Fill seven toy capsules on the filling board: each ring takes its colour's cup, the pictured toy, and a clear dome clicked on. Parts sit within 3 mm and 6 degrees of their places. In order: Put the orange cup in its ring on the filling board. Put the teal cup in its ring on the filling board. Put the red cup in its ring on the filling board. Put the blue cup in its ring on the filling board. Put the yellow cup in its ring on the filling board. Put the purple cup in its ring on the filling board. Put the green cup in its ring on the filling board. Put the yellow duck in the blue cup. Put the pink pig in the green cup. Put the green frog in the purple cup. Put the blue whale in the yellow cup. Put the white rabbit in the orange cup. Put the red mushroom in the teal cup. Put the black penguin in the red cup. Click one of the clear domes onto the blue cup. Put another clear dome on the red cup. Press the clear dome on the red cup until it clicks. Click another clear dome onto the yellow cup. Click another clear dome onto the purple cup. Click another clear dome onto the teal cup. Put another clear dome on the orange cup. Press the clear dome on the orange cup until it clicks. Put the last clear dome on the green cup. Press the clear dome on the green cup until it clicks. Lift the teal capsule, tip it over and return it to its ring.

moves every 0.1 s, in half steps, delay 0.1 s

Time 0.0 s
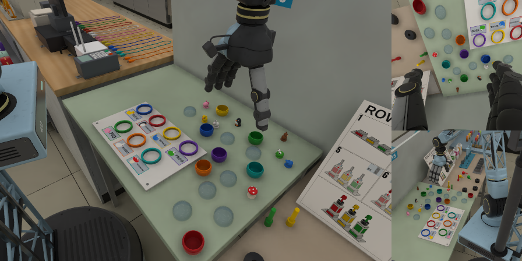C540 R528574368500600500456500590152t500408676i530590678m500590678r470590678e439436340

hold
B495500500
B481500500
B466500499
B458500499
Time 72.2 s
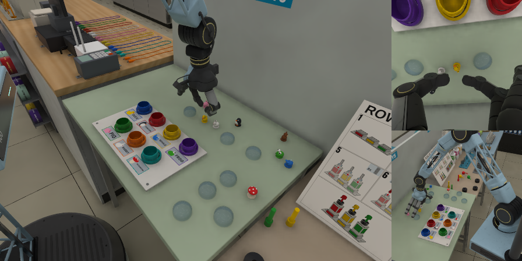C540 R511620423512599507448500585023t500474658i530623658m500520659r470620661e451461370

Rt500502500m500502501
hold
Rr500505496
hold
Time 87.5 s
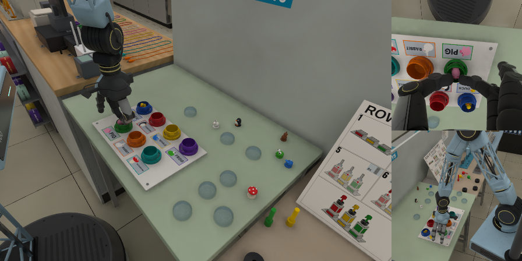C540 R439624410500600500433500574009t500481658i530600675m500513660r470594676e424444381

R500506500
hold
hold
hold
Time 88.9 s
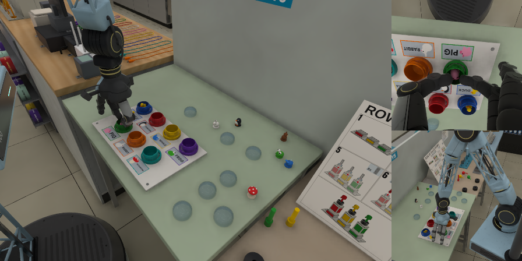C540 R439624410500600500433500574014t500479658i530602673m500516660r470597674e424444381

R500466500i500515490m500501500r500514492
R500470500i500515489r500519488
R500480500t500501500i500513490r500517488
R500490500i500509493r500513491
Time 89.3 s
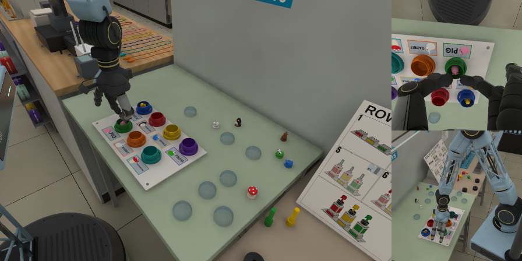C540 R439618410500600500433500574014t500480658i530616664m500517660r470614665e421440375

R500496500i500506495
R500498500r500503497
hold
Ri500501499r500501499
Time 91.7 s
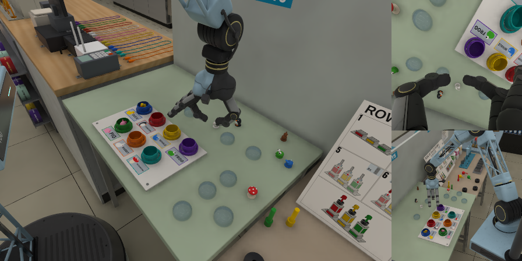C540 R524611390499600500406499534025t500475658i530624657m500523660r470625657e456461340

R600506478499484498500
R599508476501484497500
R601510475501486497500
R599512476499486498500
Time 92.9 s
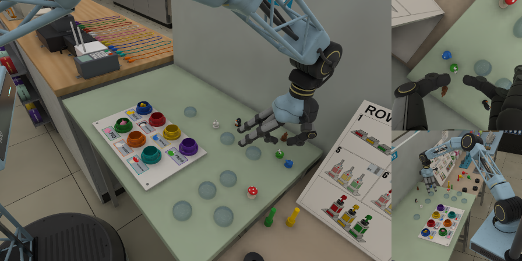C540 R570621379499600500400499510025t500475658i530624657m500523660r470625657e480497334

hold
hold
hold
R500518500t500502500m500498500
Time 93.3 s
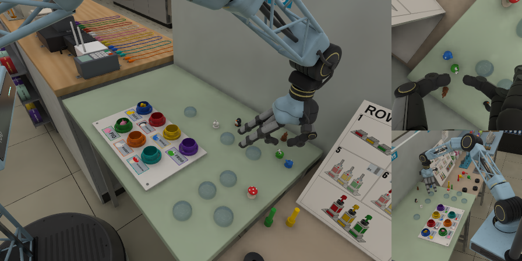C540 R570621380500600500400500510025t500475658i530624657m500523660r470625657e480496334

R498536501t500505500m500495500
R498540501
R498530501t500504500m500495500
R500516500499502498500t500503500m500495500
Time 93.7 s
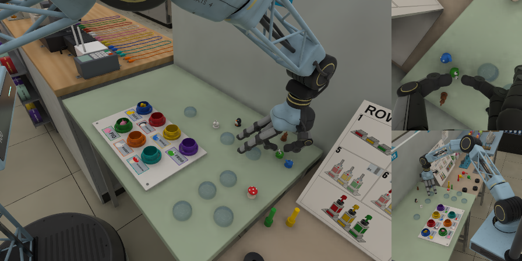C540 R570628379500600500400500510016t500479658i530624657m500518660r470625657e482500335

R500510500t500503500m500495500
R501504502500500500500t500503500m500495500
Rt500504500m500495500
R500500500t500504500m500495500
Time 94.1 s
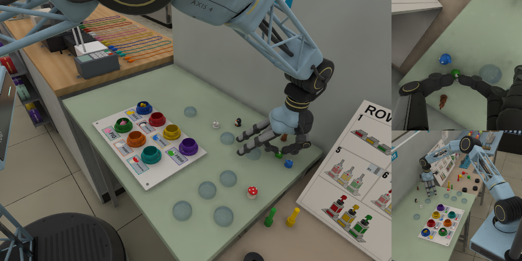C540 R570630380500600500401500511007t500482658i530624657m500513660r470625657e482501335

Rt500504500m500499500
Rt500505500m500500499
hold
Rt500504500
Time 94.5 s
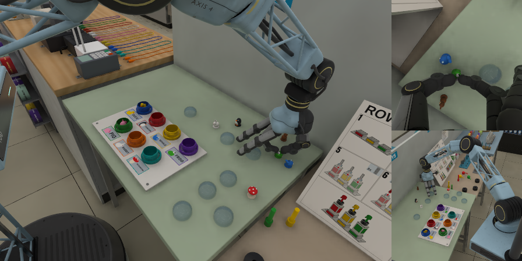C540 R570629380500600500401500511004t500487658i530624657m500514661r470625657e482501335

Rt500504500
Rt500500499
Rt500500499i500498502m500495498r500498502
Rt500501499i500493506m500493497r500493506
Rt500502499
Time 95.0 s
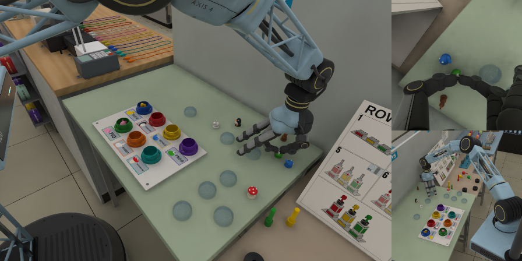C540 R570630380500600500401500511001t500488657i530622659m500512660r470623659e482501335

Ri500492506r500492506
Ri500492506r500492506
Ri500492506r500492506
Ri500492505r500492505
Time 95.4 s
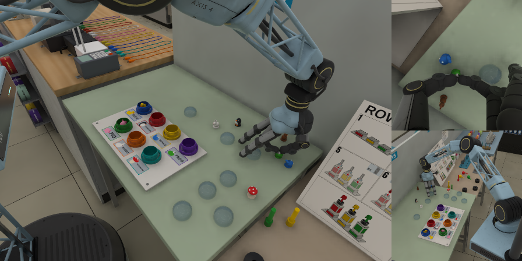C540 R570629380500600500401500511001t500488657i530614666m500512660r470614666e482501335

Ri500492505r500492505
Ri500492505r500492505
Ri500492505r500492505
R500496500i500492504r500493504
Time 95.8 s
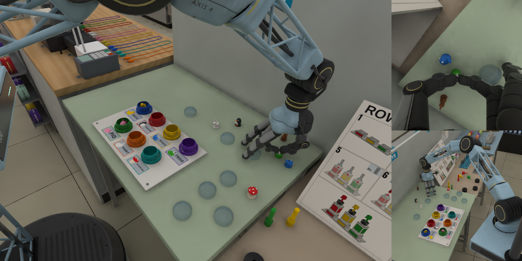C540 R570629380500600500401500511001t500488657i530604672m500512660r470605672e482501335

R500488500
R498478501500502500500
R485460501500512500500t500503498i500497501m500494497r500498501
R472446503500526500500
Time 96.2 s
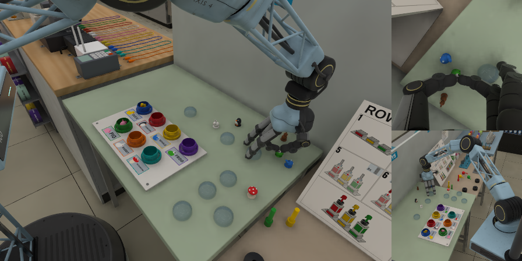C540 R570626380500600500401500512001t500488657i530597675m500512660r470599675e480497335

R447442505500546500500
R424450506500562500500
R405460506500572500500
R395468507499576503500
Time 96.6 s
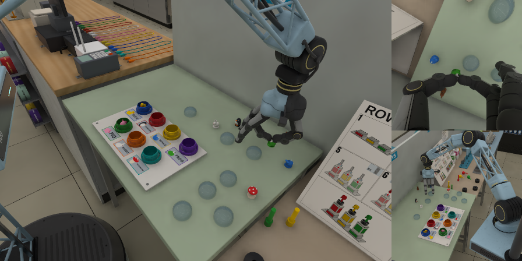C540 R554614381501600500416501554001t500488657i530595676m500512660r470598675e470478338

R389478507499576503500
R387486509501576502500
R385490508501578502500
R385496508501578502500
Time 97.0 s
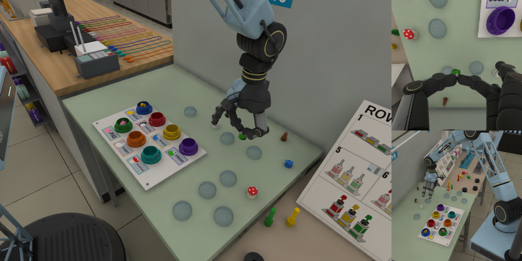C540 R529611382501600500460500592001t500488657i530595676m500512660r470598675e455460346

R385504508501576502500
R389508509501574502500
R406512508499566503500
R426518505499554503500
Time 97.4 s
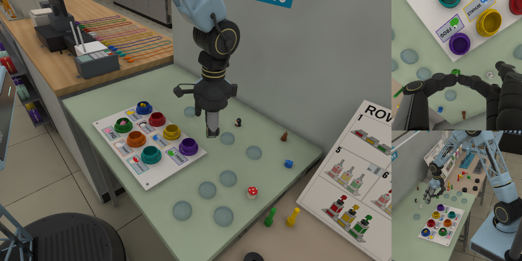C540 R508612384501600500508500600001t500488657i530595676m500512660r470598675e443450355

R451520503501534502500
R469520502501518502500
R485516501
R494510502
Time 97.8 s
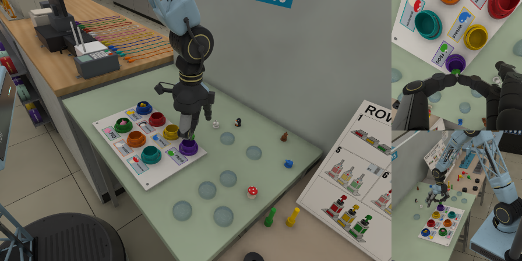C540 R498617385500600500531500595001t500488657i530595676m500512660r470598675e442450359

R498504501
hold
hold
hold
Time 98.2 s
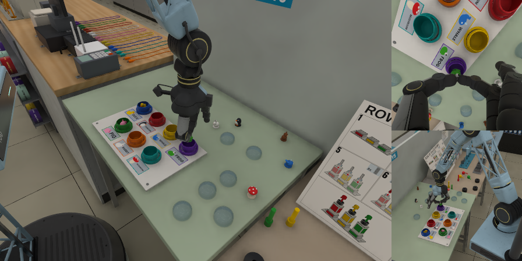C540 R498617385500600500531500595001t500488657i530595676m500512660r470598675e442450359

R500516500
R498532501
R501536502
R500528500
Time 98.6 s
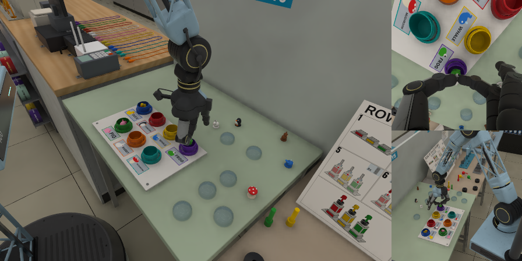C540 R498623385500600500531500595001t500488657i530595676m500512660r470598675e446453361

R500518500
R500512500
R500506500
R499502498
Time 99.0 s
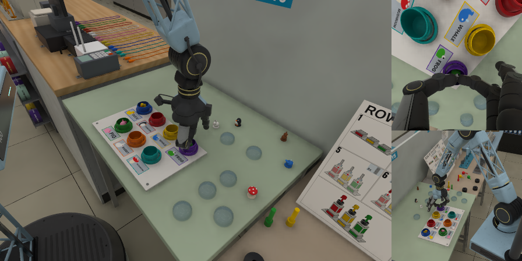C540 R498625385500600500531500595001t500488658i530595676m500512660r470598675e448455362

hold
R500502500
hold
hold
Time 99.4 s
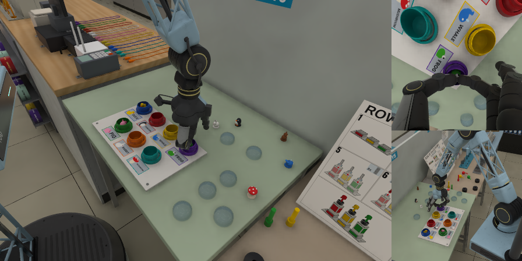C540 R498625385500600500531500595001t500488658i530595676m500512660r470598675e448455361

Rm500496498r500499500
Rt500501499m500499499
Rt500499500m500501500r500501500
Rr500501500
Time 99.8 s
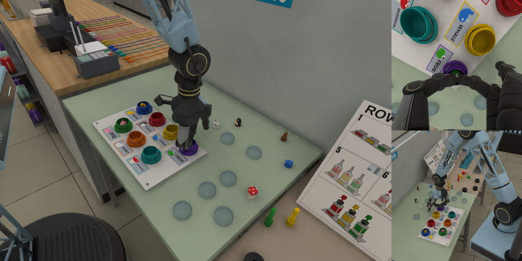C540 R498625385500600500531500595001t500487658i530595676m500512659r470598675e448455361

R500498500t500498500m500502500
R500494500m500502501
R500486500
R500472500t500499500i500514493r500513492
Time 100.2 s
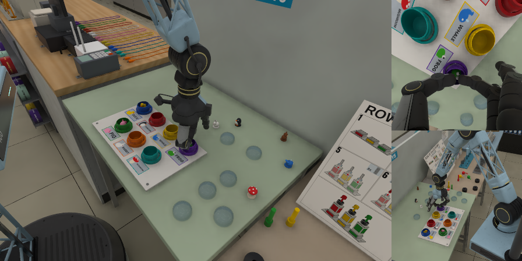C540 R498624385500600500531500595004t500486658i530595676m500513660r470598675e447454361

R500462500t500499500i500520489r500519488
R500468500t500499500i500520488r500519487
R500480500i500515489r500514490
R500490500i500511491r500509493
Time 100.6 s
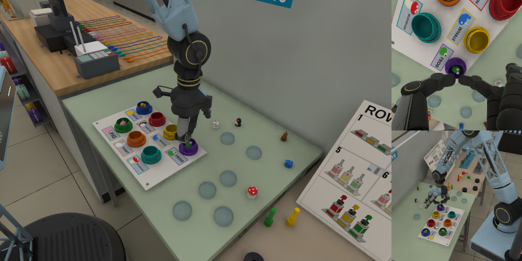C540 R498618385500600500531500595005t500485658i530617664m500513660r470618662e443450359

R500494500r500506495
hold
Ri500502498r500501499
Rr500502498
hold
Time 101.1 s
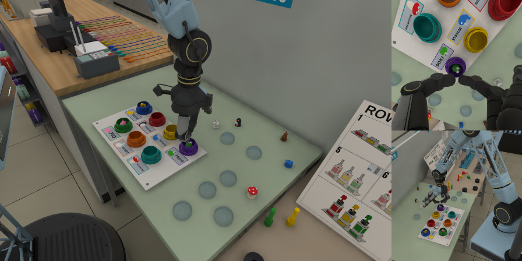C540 R498617385500600500531500595005t500485658i530624657m500513660r470623659e442450359

R502498499500502500500t500498500m500502500
R512488498502506499500t500494500m500505500
R525476494501512497500t500491500m500508500
R551474488503520495500t500490501m500509500
R573478485504528492500t500493500m500507500
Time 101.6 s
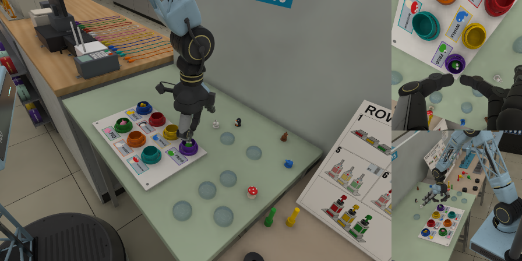C540 R504613384502600501539498592020t500478658i530624657m500521660r470623659e441449358

R592484480504532492500
R600488478504532492500t500498500
R603492479501532491500
R602496477501532491500
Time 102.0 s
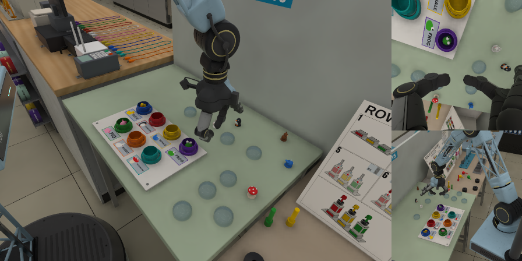C540 R522610380507600502558494581027t500474657i530624657m500524660r470623659e447454357

R603500481501532489500
R605504479501532489500
R603506479501530489500
R601510480501530489500
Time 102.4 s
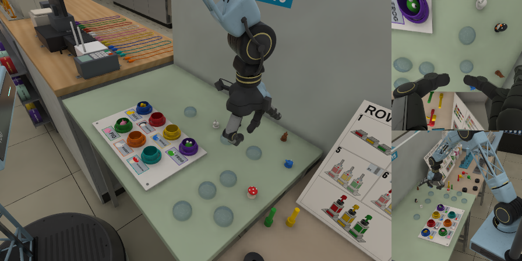C540 R548611375514599500577489563028t500473658i530624657m500525660r470623659e456462360

R601516480499530490500
R599520482499530490500
R585524485499526490500
R565526487497520490500
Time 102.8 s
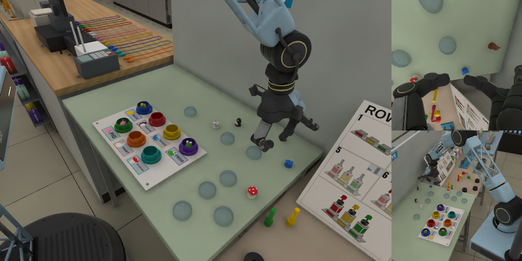C540 R567614371519598497587485546028t500473658i530624657m500525660r470623659e465475365

R542528493498512494500
R525526498499506496500
R511518494
R502510499
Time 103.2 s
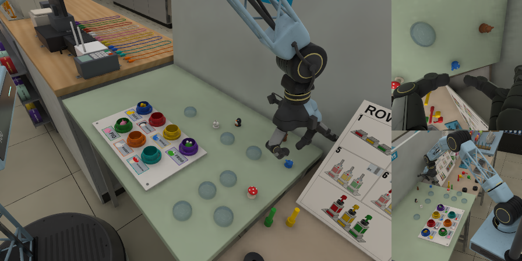C540 R575620369521598494590483539028t500473658i530624657m500525660r470623659e469482367

hold
hold
hold
R501518502t500503500m500498500r500502498
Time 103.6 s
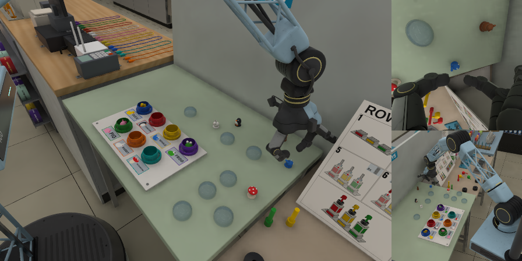C540 R575620370522597494590482539028t500473658i530624657m500525660r470623659e469482367

R499536503500502500500t500506500m500495500
R499538503m500495500
R500528500m500495500
R500518500t500503500m500495500
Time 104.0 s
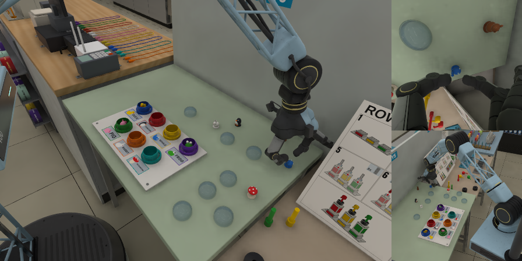C540 R575627370521597493591483538018t500478658i530624657m500520660r470622660e472486368

R500510500m500495500
Rt500503500m500495500
R498500501t500504500m500495500
Rt500504500m500495500
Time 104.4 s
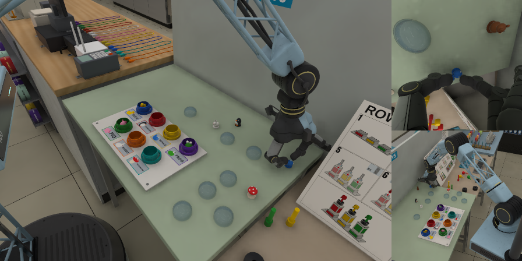C540 R575629370522597494591482538011t500480658i530624657m500515661r470622660e472487368

Rt500500499i500499501m500497498
Rt500501498i500496504m500494496r500499500
Rt500502498i500493506m500493495r500494505
Rt500504498i500492506m500492496r500492506
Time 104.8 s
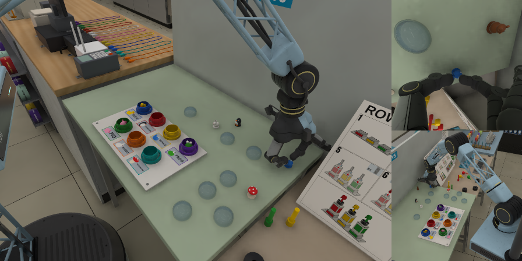C540 R575629370522597494591482538010t500481658i530621660m500514661r470617663e472487368

Ri500492506m500493496r500493505
Ri500492506r500495503
Ri500492505r500499501
Ri500492505
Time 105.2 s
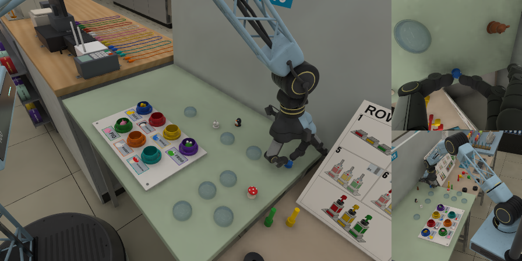C540 R575629370522597494591482538010t500481658i530611667m500514661r470605672e472487368

Ri500492505r500503498
R502496499i500492505
R500488500i500492505
R498480501i500492504
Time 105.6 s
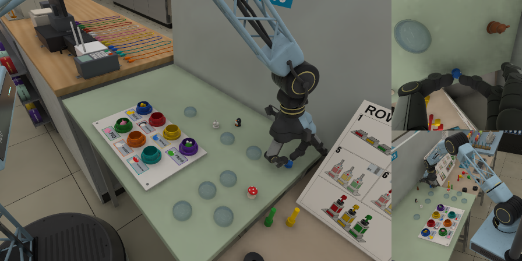C540 R575628370522597494591482538010t500481658i530603673m500514661r470606672e472486368

R489466504t500503499i500496502m500495497r500503498
R475454508501502502500t500502499i500503498m500496498r500506496
R453452517499504504500i500508496r500508494
R433458526497506505500i500509495r500508494
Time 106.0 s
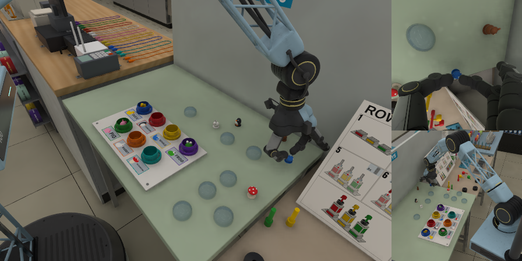C540 R570619372520598493591483537010t500481658i530601673m500514661r470609669e466478369

R418466531497506505500i500507496r500506495
R411472531497506505500
R407478530498506507500i500501499m500494497r500505496
R406484533498506507500t500503499i500498501r500504497
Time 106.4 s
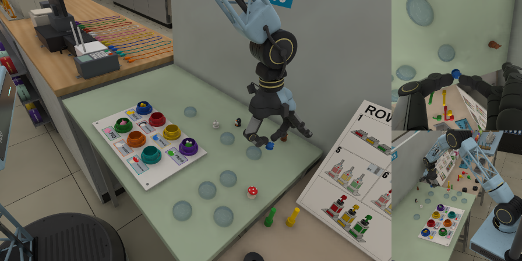C540 R551613378517598491593487533010t500481658i530607670m500514661r470610669e455466375

R406488533498506507500i500495503m500493497r500503498
R404490533498506507500t500504498i500493504m500493496r500501499
R404494535498506507500i500492504r500499500
R406494535498506507500i500493503
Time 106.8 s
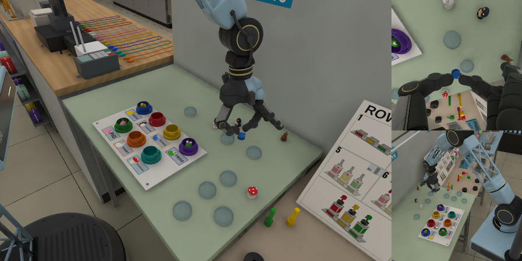C540 R530611385513599490595490529010t500481658i530601673m500514661r470607671e443458381

R406498533498506507500i500495502r500501499
R404500533498504507500
R404502533498504507500m500494497
R406504533498506507500m500493496
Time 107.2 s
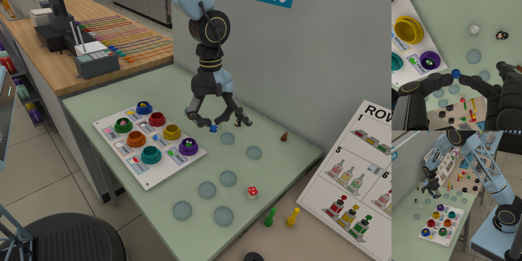C540 R511611392510599488596494527010t500481658i530596675m500514661r470603673e432452386

R406508533498506507500
R410512533498506507500i500501500m500494496r500506496
R421514530t500503499i500502499m500494497r500507495
R436518523499504504500i500505498m500495497r500508495
